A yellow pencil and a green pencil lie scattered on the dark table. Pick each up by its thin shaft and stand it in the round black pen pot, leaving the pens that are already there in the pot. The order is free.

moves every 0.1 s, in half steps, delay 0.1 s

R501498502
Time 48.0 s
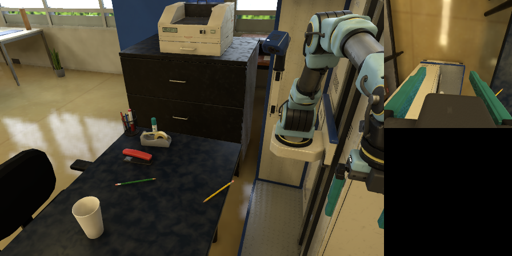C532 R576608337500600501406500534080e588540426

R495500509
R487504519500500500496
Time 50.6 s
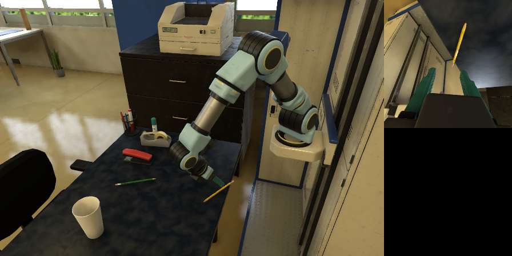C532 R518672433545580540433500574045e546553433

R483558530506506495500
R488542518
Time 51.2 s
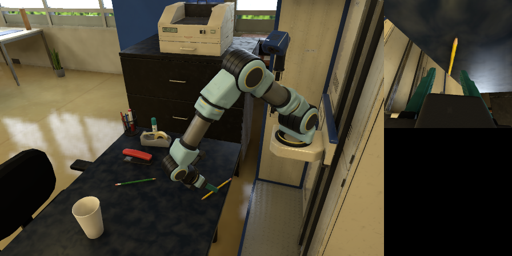C532 R514684438549577541436500576045e535564431

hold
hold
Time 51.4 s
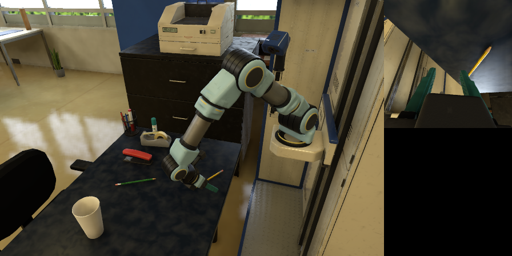C532 R514684438549577541436500576045e535564431

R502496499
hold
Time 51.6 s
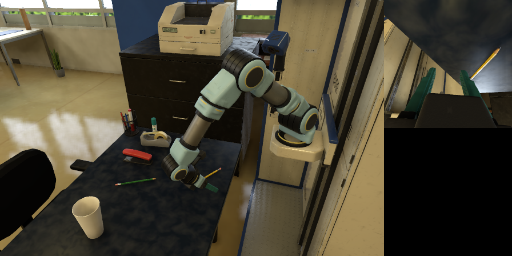C532 R514684438549577541435500576045e535564431

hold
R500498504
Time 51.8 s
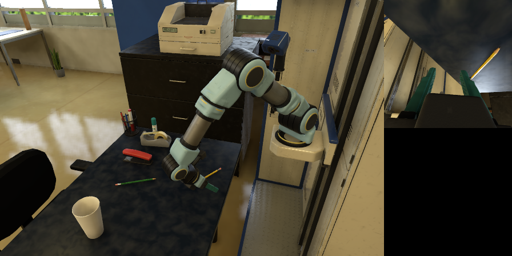C532 R514683438549577541435500576045e535563431

R495498513
R487498525500502500500
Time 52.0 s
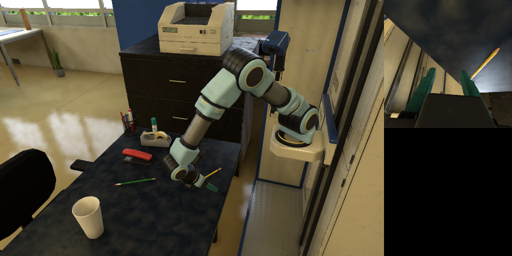C532 R514683439549577541435500576045e535563431

R478500545
R471500561500504500500
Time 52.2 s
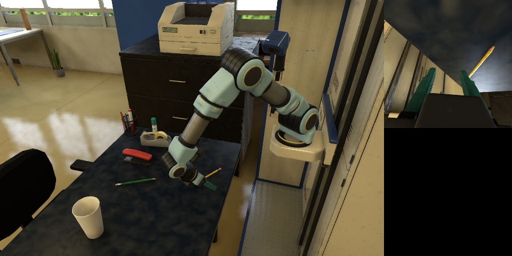C532 R512683442549577541436500577045e534563432

R467498568
R468498565500502500500
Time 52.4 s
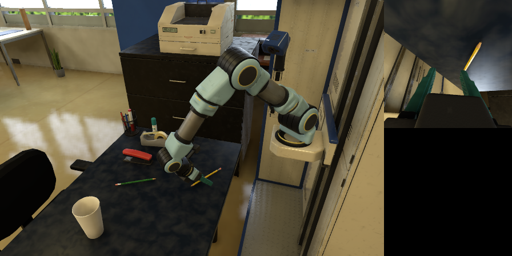C532 R510683447550577540437500578045e532564435

R476500550500502500500
R484500533
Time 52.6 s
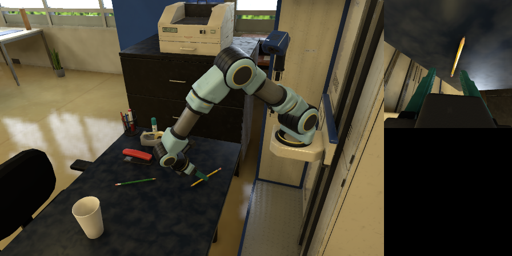C532 R505683456551577540438500578045e530564438

R492498517
hold
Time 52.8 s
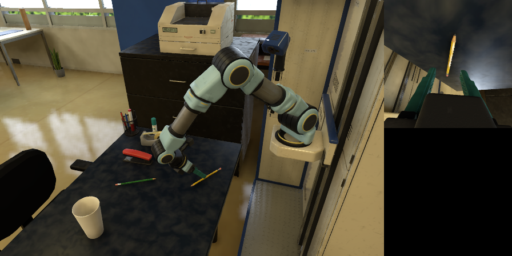C532 R504683458551577539438500579045e528565440

hold
R495504498
R489510494500502500496
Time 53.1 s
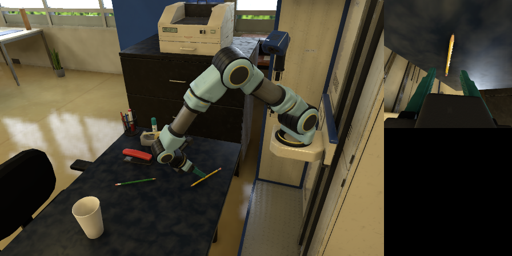C532 R504683459551577540438500579045e528565440

R484520489
R484530488500502500485
